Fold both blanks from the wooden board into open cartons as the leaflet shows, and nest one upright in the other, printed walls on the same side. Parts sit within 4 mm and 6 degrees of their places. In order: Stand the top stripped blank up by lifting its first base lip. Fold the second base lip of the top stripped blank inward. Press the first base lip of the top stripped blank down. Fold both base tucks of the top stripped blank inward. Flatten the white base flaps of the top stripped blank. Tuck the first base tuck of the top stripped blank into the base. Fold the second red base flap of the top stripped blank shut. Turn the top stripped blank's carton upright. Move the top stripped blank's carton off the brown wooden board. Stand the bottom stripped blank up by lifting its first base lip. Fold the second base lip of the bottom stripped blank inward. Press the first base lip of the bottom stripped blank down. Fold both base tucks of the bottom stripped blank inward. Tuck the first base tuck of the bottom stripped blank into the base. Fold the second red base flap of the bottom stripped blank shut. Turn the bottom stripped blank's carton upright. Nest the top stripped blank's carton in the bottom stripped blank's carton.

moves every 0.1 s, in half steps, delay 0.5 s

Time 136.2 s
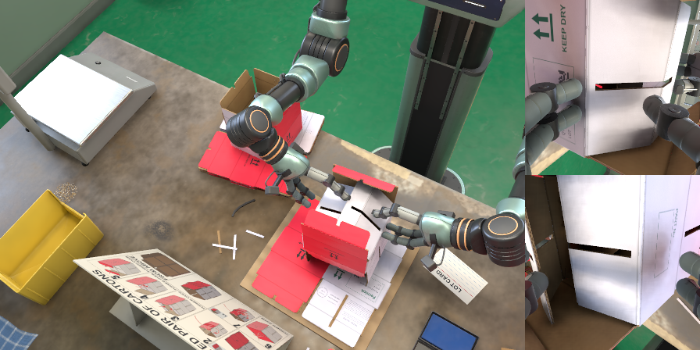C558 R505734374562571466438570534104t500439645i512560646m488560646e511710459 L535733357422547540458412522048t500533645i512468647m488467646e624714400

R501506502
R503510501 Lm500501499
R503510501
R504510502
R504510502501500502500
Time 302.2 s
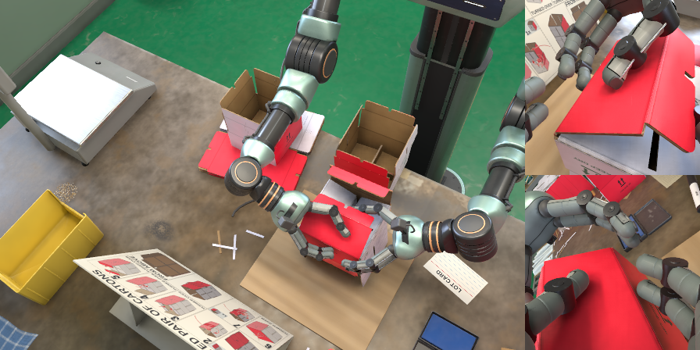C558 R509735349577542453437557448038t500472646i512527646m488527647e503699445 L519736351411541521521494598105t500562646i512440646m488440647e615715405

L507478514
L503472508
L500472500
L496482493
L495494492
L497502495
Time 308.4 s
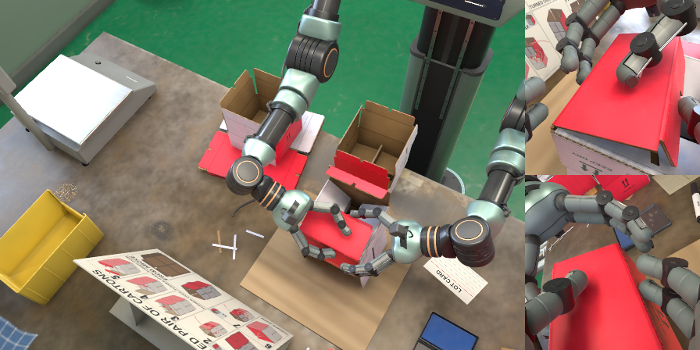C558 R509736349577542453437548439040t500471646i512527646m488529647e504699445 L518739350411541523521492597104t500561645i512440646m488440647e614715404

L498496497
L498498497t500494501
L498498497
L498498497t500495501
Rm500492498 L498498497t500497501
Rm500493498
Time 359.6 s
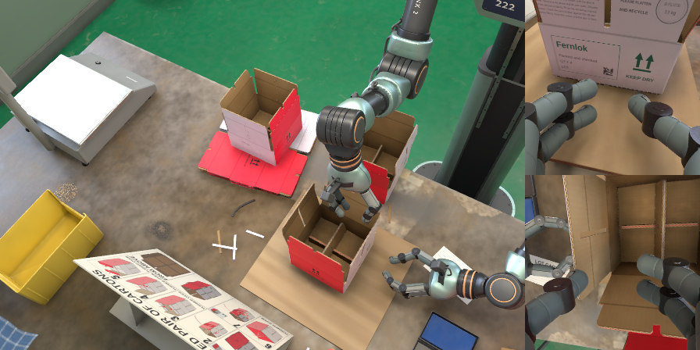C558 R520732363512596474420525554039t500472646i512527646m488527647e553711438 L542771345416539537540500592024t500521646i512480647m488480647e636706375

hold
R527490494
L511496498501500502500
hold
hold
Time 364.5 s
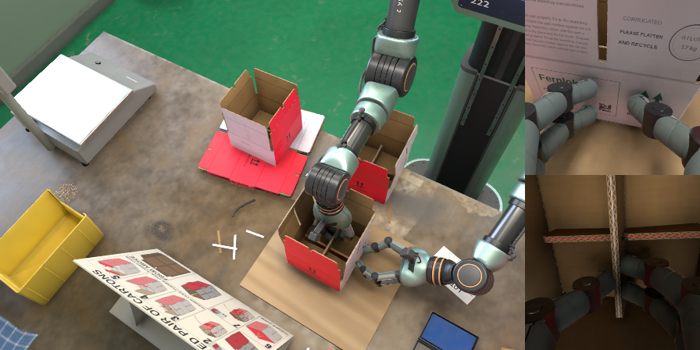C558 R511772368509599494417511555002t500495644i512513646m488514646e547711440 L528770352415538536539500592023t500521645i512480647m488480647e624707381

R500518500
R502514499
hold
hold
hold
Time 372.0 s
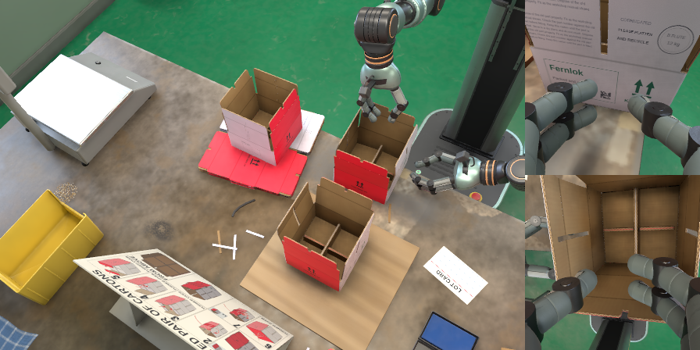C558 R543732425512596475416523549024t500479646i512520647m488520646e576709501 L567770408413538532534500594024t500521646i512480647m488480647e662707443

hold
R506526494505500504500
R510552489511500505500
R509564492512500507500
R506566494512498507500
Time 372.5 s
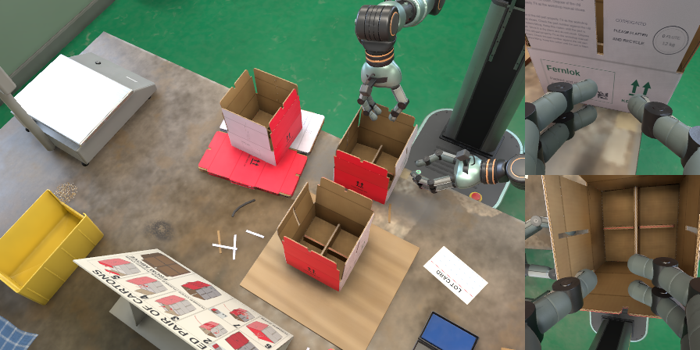C558 R543732426512596475416523549024t500479646i512520647m488520646e576709501 L567770409413538531534500594024t500521646i512480647m488480647e662708443

R506566498512498507500
R506566501509500506500
R501566504509500506500
R497564507511500505500
R497566507513500506500
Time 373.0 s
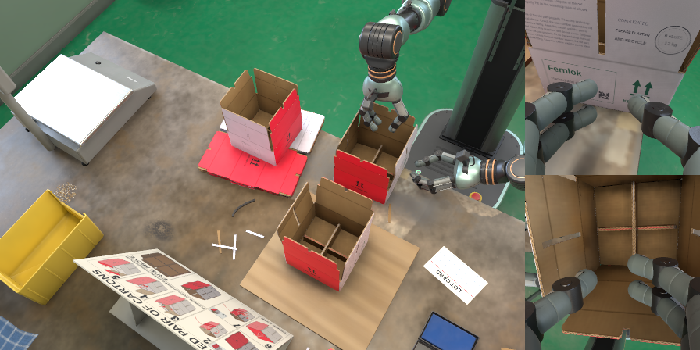C558 R544742424509598481415517550024t500479646i512520647m488520646e580709499 L567770409413538531534500594024t500521646i512480647m488480647e662708443

R496564505512500507500
R495564503508500509500
R496560505508500509500
R499540506504500507500
R499520503
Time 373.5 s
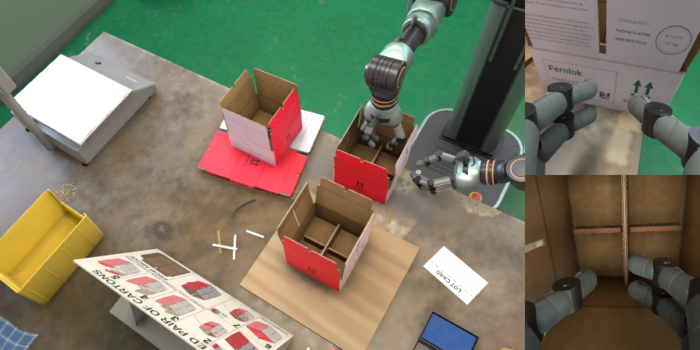C558 R544761424504600492414508550024t500479646i512520647m488520646e582708498 L567770408413538531534500594024t500521646i512480647m488480647e662708443

R501512502
R501508502 L502490499
R501510502 L501460483503506501500
R501510502 L501426466506510501500
R501510502 L503408457506512498500
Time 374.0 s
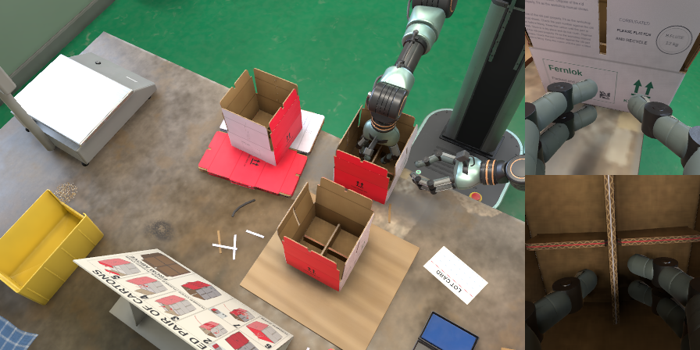C558 R543777425498600501414498550024t500479646i512520647m488520646e581706495 L567770408413538531534500594024t500521646i512480647m488480647e662708443

R501508502 L509406458507512496500
R501504502 L512406463506514494500
R501502504 L516408466504514492500
R499490503 L520404465502512489500
R501472502501500497500 L524414470503510486500
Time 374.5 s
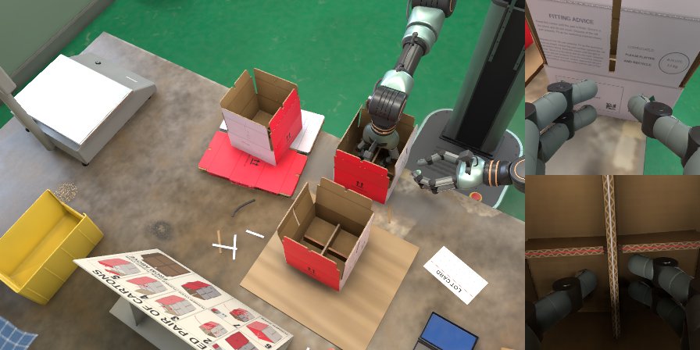C558 R543781426497600500414498551024t500479646i512520647m488520646e581706495 L567762405414537535538499593024t500521646i512480647m488480647e662707441

R506438501496500493500 L517446482
R510412501490500492500 L506482498
R509398499486500493500
R511400498485500491500 L502496506500502500500
R506400498483500492500
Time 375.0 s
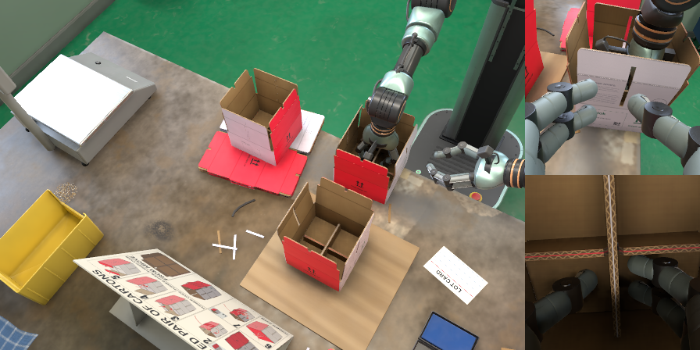C558 R543781425497600500414498551024t500479645i512520647m488520646e580706495 L571737394422541547548491587024t500521646i512480647m488480647e662701431

R501404502484502494500
R501402504480502492500
R502406506479502490500
R503444508487502494500
R501478504496500498500
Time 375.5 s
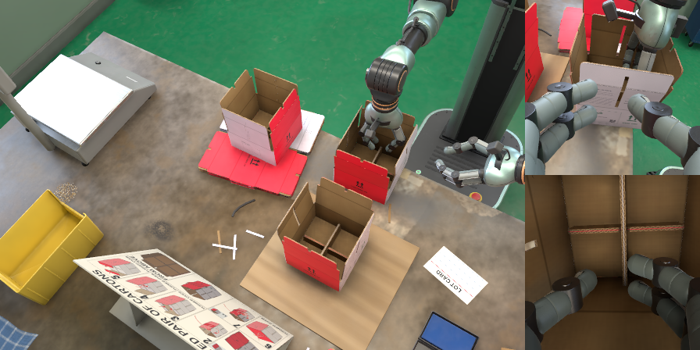C558 R545758424504599490414509550025t500479646i512520647m488520646e583709498 L573730392425544550550488586024t500521646i512480647m488480647e662699429

R501498502
hold
hold
L501498502
R516494506494488499500
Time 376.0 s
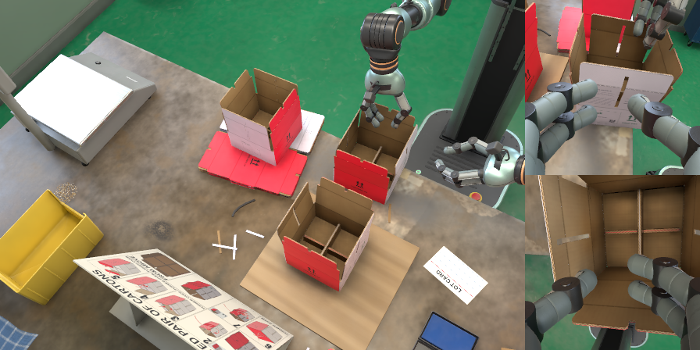C558 R545735425510596473416522549025t500479646i512520647m488520646e580710502 L573730392425544550550488586024t500521646i512480647m488480647e662699429

R542486509488466496500
R555484511481452493500
R554486513478448493500
R548492514475446495500
R542494513473448496500
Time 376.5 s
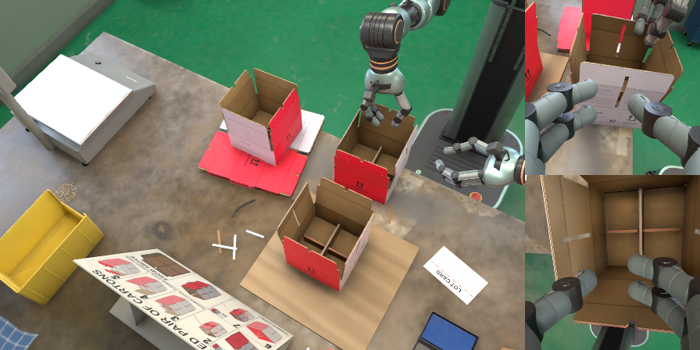C558 R545735425510596474416522549025t500479646i512520647m488520646e580710502 L573730392425544550550488586024t500521646i512480647m488480647e662699428

R538496514472452494500
R536498515471452495500
R538496514468452495500
R539496512466454496500
R538494511463456498500
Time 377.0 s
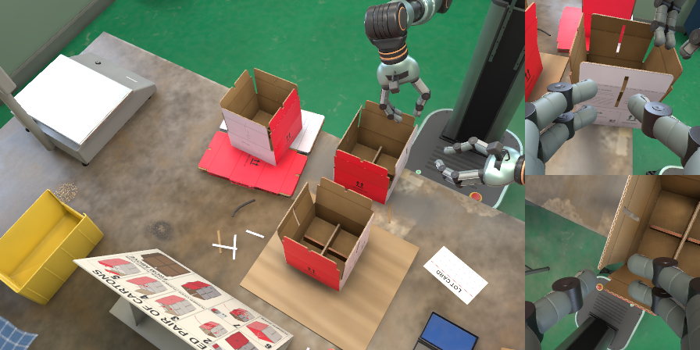C558 R558732427527590465405531505025t500479646i512520647m488520646e583713507 L573730392425544550550489586024t500521646i512480647m488480647e662699428

R540494510460458498500
R544496512460460498500
R544496512457462497500
R545498511456462498500
R545500511456466498500
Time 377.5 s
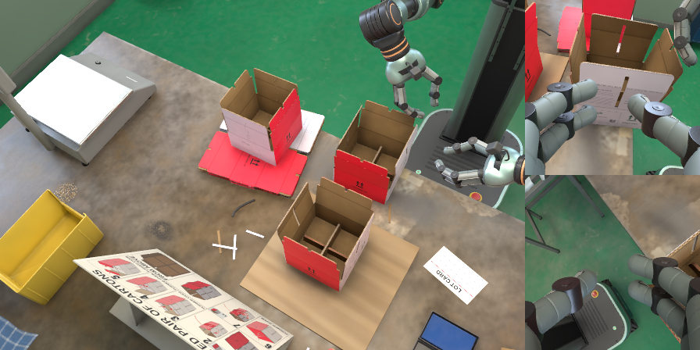C558 R569731430548577458416528454025t500479646i512520647m488520646e582716516 L573730392425544550550488586024t500521646i512480647m488480647e662699428

R536500507465476497500
R518500505483488499500
hold
hold
B500499500
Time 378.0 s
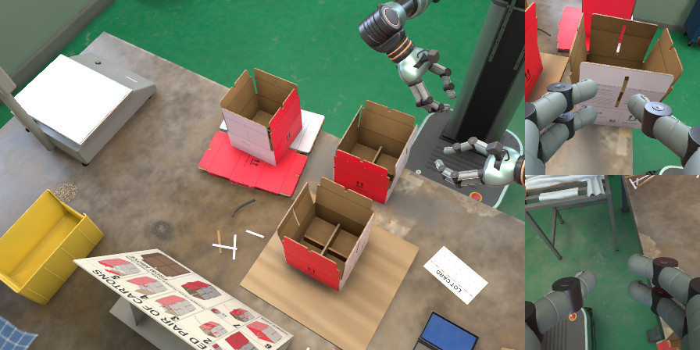C558 R581730432566558453440503420025t500479646i512520647m488520646e584718524 L573730392425544550550488586024t500521646i512480647m488480647e662699428

B504492500
B510480500
B516466500
B521457500
B524451499
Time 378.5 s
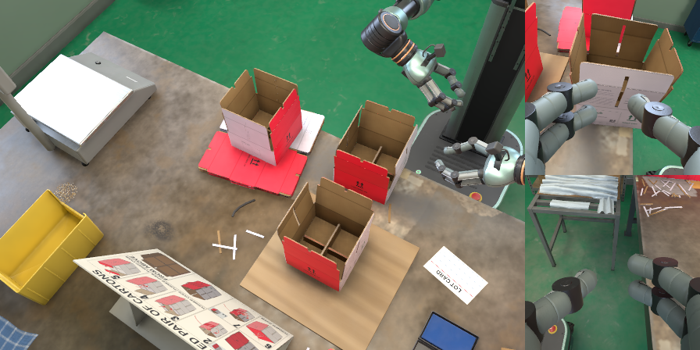C558 R585730433572550452450490414025t500479646i512520647m488520646e586718526 L573730392425544550550488586024t500521646i512480647m488480647e661699428

B524451499
B521456500
B516467500
B510479500
hold
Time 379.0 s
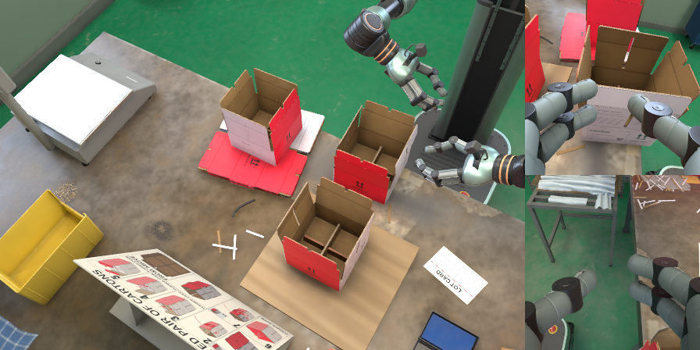C558 R572730435572550452450490414025t500479646i512520647m488520646e571718528 L559730393425544550550489586024t500521646i512480647m488480647e647699430

hold
hold
hold
hold
hold
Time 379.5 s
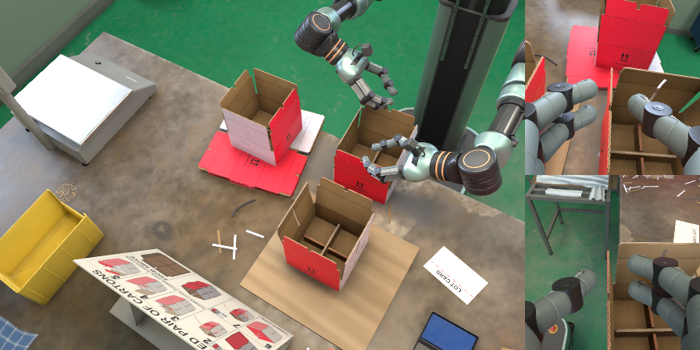C558 R546730439572550452450490414025t500479646i512520647m488520646e549718531 L534730397425544550550488586024t500521646i512480647m488480647e624699434

hold
R504498502
hold
hold
R506510498503500501500 L503508505493500497500
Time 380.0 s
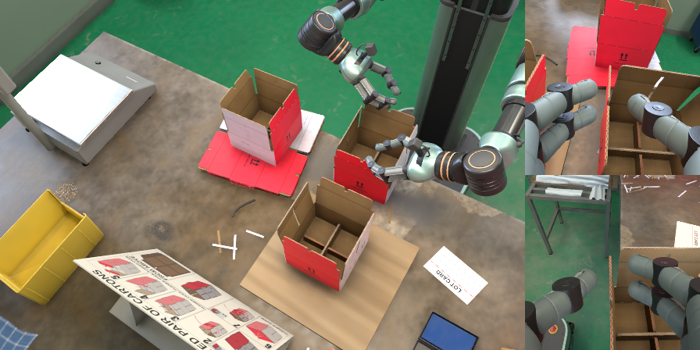C558 R549730438572550452450490414025t500479646i512520647m488520646e549718531 L536730397425544550550489586024t500521646i512480647m488480647e624699433

R511522495504500499500 L500518507487502494500
R513528494504500499500 L501520509486502493500
R511528495 L503522508487500494500
R509528496503502501500 L502526506
R509528499 L500528507496500498500
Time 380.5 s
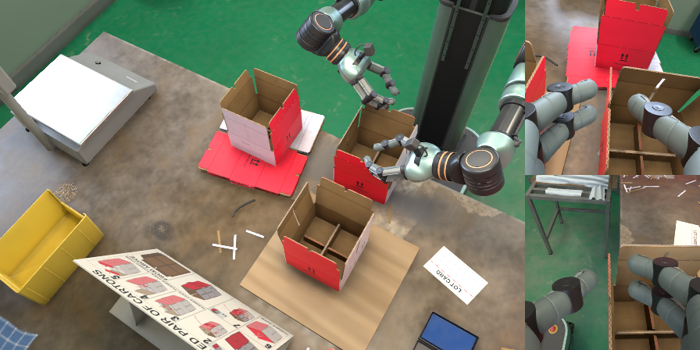C558 R548730438572550452450490414025t500479646i512520647m488520646e549718531 L535730397425544550550489586024t500521646i512480647m488480647e624699433

R508530497 L497528507
R506526498 L496526505
R503514501 L498516504
R501504502
hold
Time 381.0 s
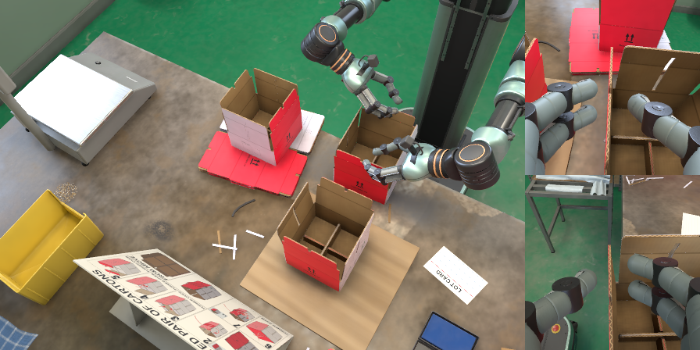C558 R551738436572552454450493414025t500479646i512520647m488520646e552718529 L535737398428552545550495586024t500521646i512480647m488480647e624701437

hold
hold
hold
Rt500505500i500494500m500495500 Lt500494500i500506500m500506500
hold
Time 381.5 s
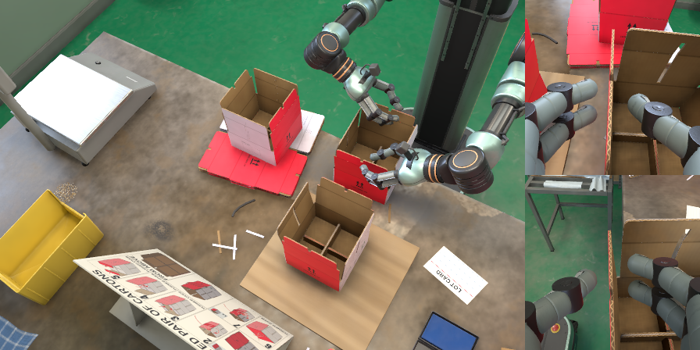C558 R552743436572552454449494414025t500479646i512520647m488520646e554718529 L534743399428553545550496586024t500521646i512480647m488480647e623701437

Rt500505500i500494500m500495500 Lt500494500i500506500m500506500
Rt500505500i500494500m500495500 Lt500494500i500506500m500506500
Rt500505500i500494500m500495500 Lt500494500i500506500m500506500
Rt500505500i500494500m500495500 Lt500494500i500506500m500506500
Rt500505500i500494500m500495500 Lt500494500i500506500m500506500
Rt500505500i500494500m500495500 Lt500499499i500502499m500502499
Rt500505500m500495500 Lt500487493i500510495m500511495
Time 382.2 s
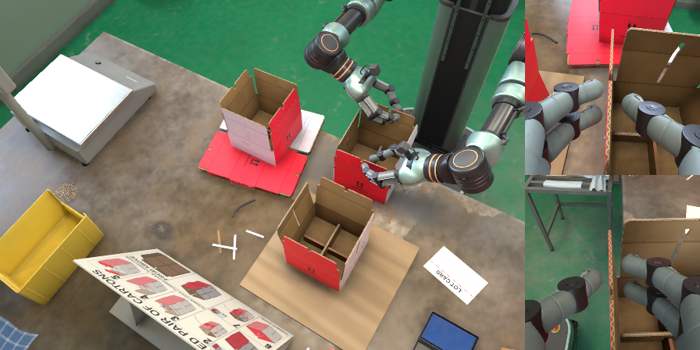C558 R552743436572552454449494414015t500483646i512515647m488516647e554718529 L534743399428553545550496586013t500515646i512485647m488485647e623701437

Rt500501500i500497499m500499500 Lt500476485i500519490m500520489
Rt500513493i500488494m500491496 Lt500469478i500524486m500526485
Rt500525485i500479488m500482490 Lt500470480m500525486
Rt500532477i500473483m500476485
Rt500531479m500477487
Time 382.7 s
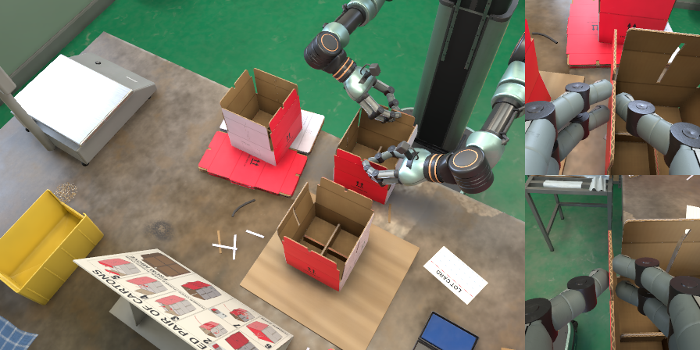C558 R552743436572552454449494414001t500490646i512507648m488509647e554718529 L534743399428553545550496586000t500509646i512492647m488491648e623701437

Ri500473484m500477487
hold
hold
R501490502 L501490502
R501478502 L501478502
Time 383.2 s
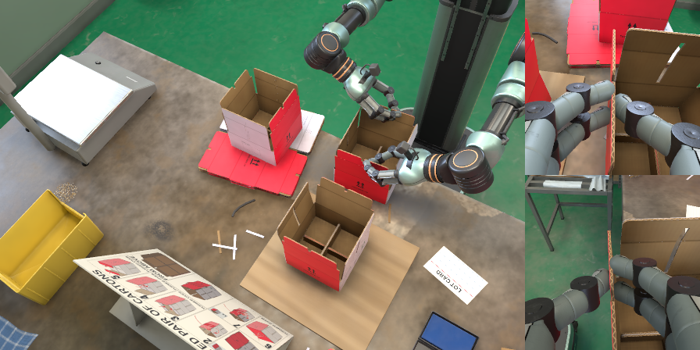C558 R552743436572552454449494414000t500493645i512506647m488506646e554718529 L534743399428553545550496586000t500507644i512494646m488493646e623701437

R501454502 L501454502
R501432502 L501432502
R501422502 L501420502
R500422500 L500422500501502502500
R496422493 L494424494
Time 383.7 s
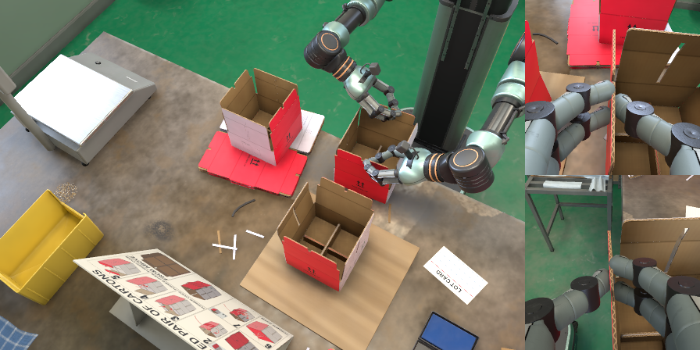C558 R552742436572552454449494414000t500493645i512505647m488506646e554718529 L534741399428553545550496586000t500507644i512494646m488493646e623701437

R491426487502500499500 L490426488502502499500
R488426482 L485428484502504499500
R487426480502502499500 L481430482502504499500
R487428480 L482430480
R488426482 L485426484500502500500
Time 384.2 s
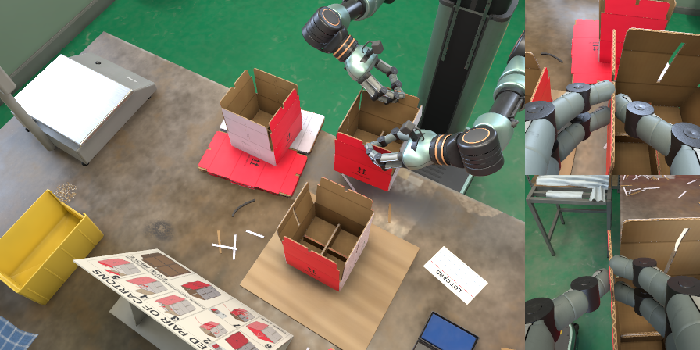C558 R551723435572552453449493414000t500493645i512505647m488506646e553718526 L534723398428553545551496586000t500507644i512494646m488494646e622701437

R491424487 L490426488500502500500
R495430492501502497500 L493430493502502499500
R499456498 L496456498
R501484502500500500500 L499484503
L502496503
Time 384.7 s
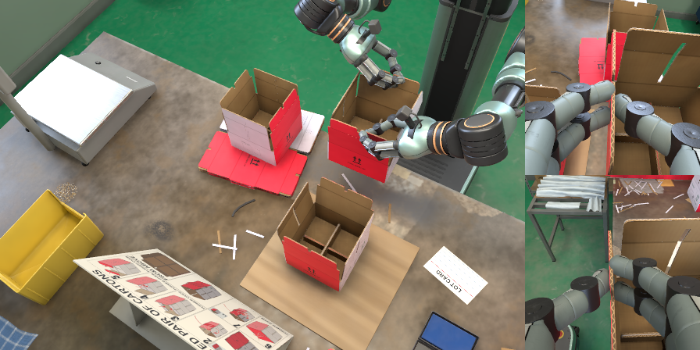C558 R547704430571552453448495415000t500493645i512505647m488506646e546714515 L529704393429553547552494585000t500507644i512494646m488494646e617692430

hold
hold
hold
hold
hold
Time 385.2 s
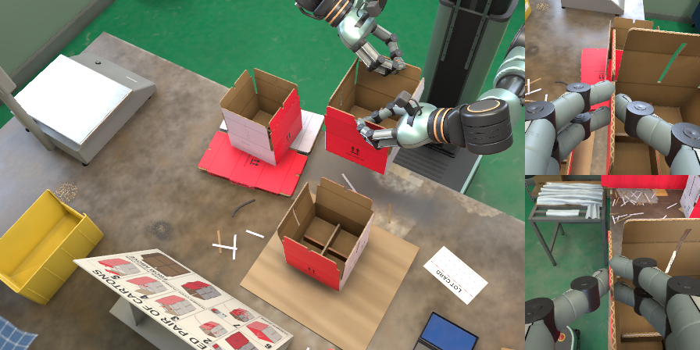C558 R546692428571552453447496415000t500493645i512506647m488506646e541710507 L527692391430553548553493584000t500507644i512494646m488494646e613684425

hold
B503500500
B510501500
B521501500
L499502496 B532502500
B541503500
B547503500
B551503500
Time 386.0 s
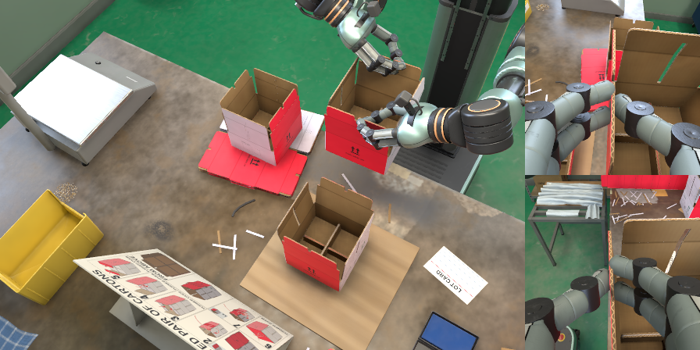C558 R546692428571552453447496415000t500493645i512506647m488506646e541710507 L527692391430553548553494585000t500507644i512494646m488494646e613684425

B552504500
B552504500
B550503501
B543503501
B535502500
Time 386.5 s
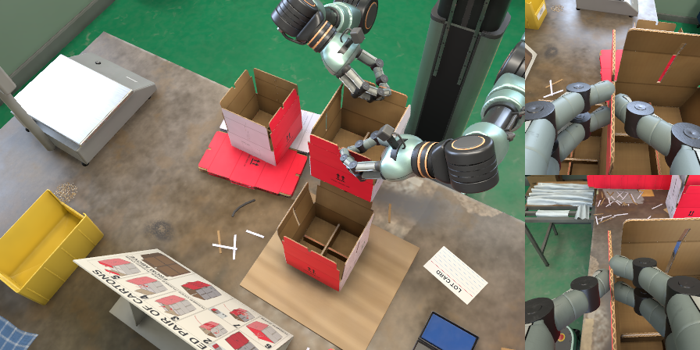C558 R535692408571552453447496415000t500493645i512506647m488506646e531710491 L516693372430553548553493585000t500507644i512494646m488494646e604684408

B527502500
B516501500
hold
hold
hold
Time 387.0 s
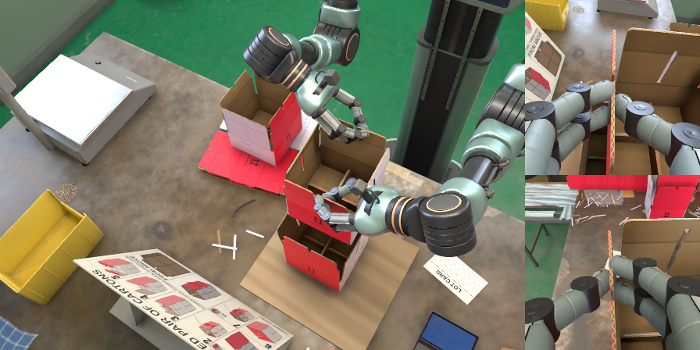C558 R522692385571552453447496415000t500493645i512505647m488506646e518710467 L504693349430553548553493585000t500507644i512494646m488494646e591685385

hold
hold
hold
hold
hold
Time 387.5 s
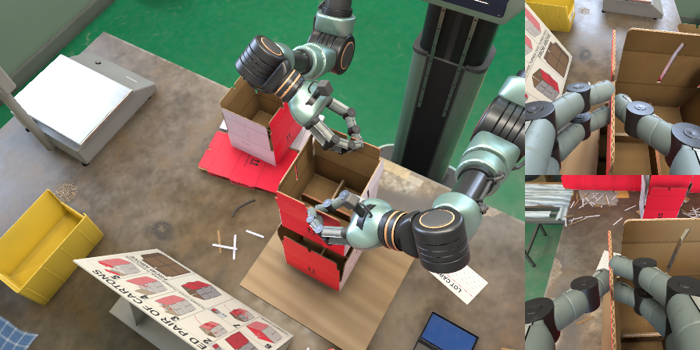C558 R520692382571552453447496415000t500493645i512505647m488506646e515710461 L501692345430553548553494585000t500507644i512494646m488494646e587685379

hold
R502500503 L502500503
R501506497 L499506498
R498510494500502500500 L498508494500502500500
R498508494 L499508496
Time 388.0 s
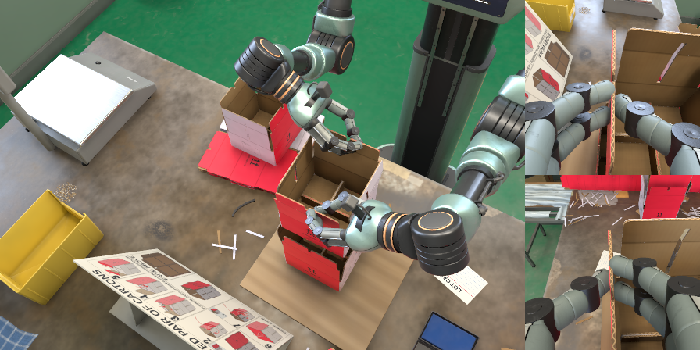C558 R519692381571552453447496415000t500493645i512505647m488506646e514710461 L501693344430553548553493585000t500507644i512494646m488494646e587684378

R502504499
hold
Ri500472483m500478488
hold
L501498502
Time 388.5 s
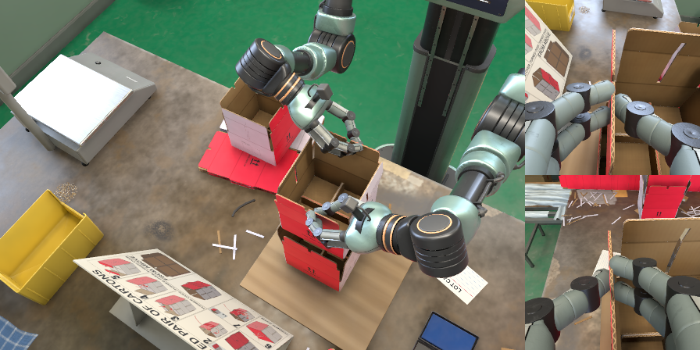C558 R519694380571552452446496416000t500493645i512505647m488506646e515710461 L501694343431553548554493584000t500507644i512494646m488494646e587683378

hold
R500500500 L501500502
R499504503 L501504504500502500500
R501508504 L499510506
R501508504 L499510506
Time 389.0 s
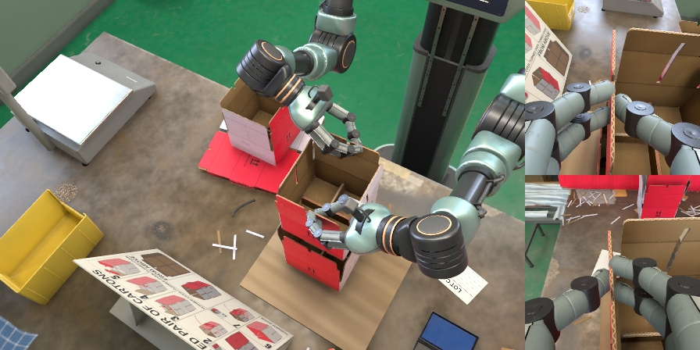C558 R520694380571552452446496416000t500493645i512505647m488506646e515710461 L501695344431553548554493584000t500507644i512494646m488494646e587683378

R501510502500500500500 L502510503
R501510502 L501510502
R501514502 L501514502
R500522500 L501520502
R500528500 L501526502
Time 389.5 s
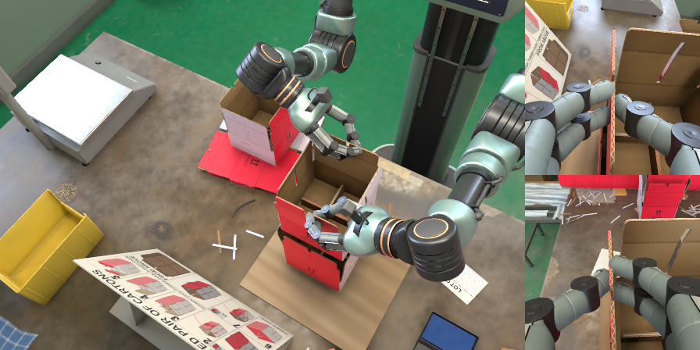C558 R519696380571552452446496416000t500493645i512505647m488506646e515710462 L500696344431553549554493584000t500507644i512494646m488494646e587683378

R500528500 L502528499
R500528500 L502528499
R500526500 L500526500
R500528500 L501526502
R500528500 L501526502
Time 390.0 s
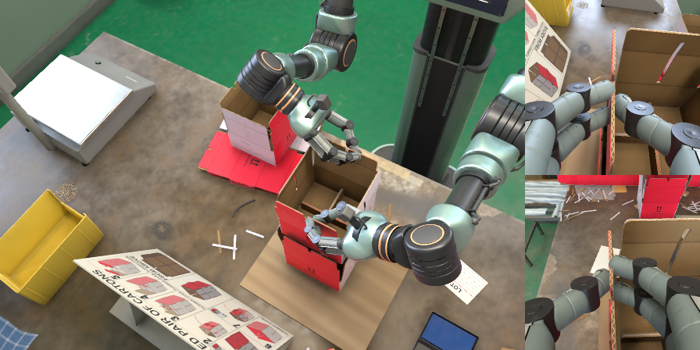C558 R519701380571552452446496416000t500493645i512505647m488506646e516712464 L500701343431553549554493584000t500507644i512494646m488494646e587684378

R500520500 L501520502
R501508502 L502508503
hold
hold
hold
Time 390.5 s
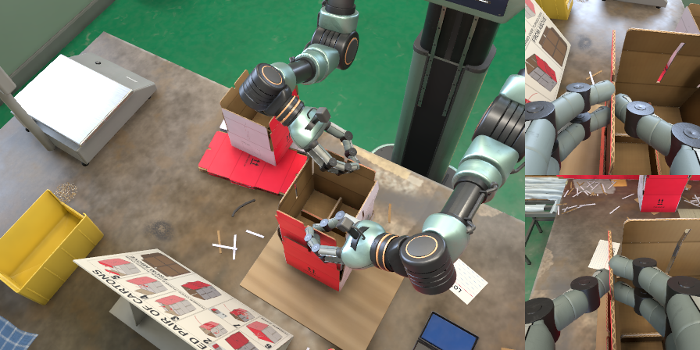C558 R519709379571552452446496416000t500493645i512505647m488506646e518713467 L500710343431553549554493584000t500507644i512494646m488494646e587685378

hold
hold
hold
R502496503 L502496503
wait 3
R501504502 L501502502t500472482i500524486m500524486
R500508500 L501506502
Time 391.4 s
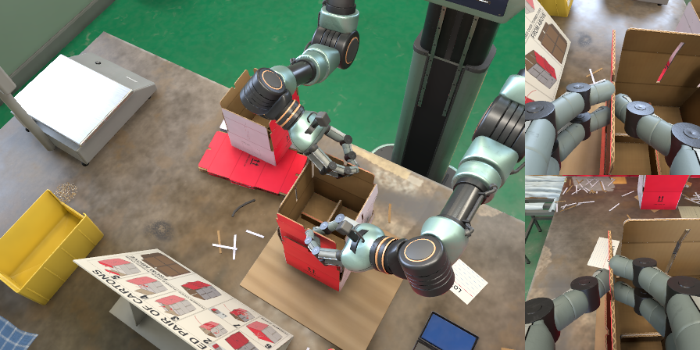C558 R519711379571552452446496416000t500493645i512505647m488506646e518713467 L500712343431553549554493584000t500507644i512494646m488494646e588685379

R500508500 L501508502
R500508500 L501508502
R501508502500500500500 L501508502
R501508502 L501506502
R501508502 L501508502
